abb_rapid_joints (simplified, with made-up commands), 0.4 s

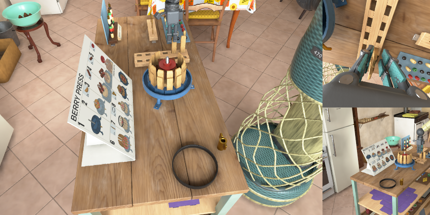R joints 158 56 -2 121 -72 -53 44, 561 -481 118, -1 0 -100, -21 -98 0, 25. Torso joints 647. Base. Camera 908 414 726, -19 -61 -77, -95 32 -1
MoveAbsJ [158.1,55.7,-1.5,121.0,-71.9,-53.1,43.6], v10, fine, tool0;
g_MoveTo 25.0;
Set_torso [646.7];
Set_base [0.0,0.0,0.0];

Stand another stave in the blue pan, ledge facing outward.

MoveAbsJ [158.3,55.7,-1.7,121.3,-72.5,-52.7,43.6], v10, fine, tool0;
g_MoveTo 0.0;
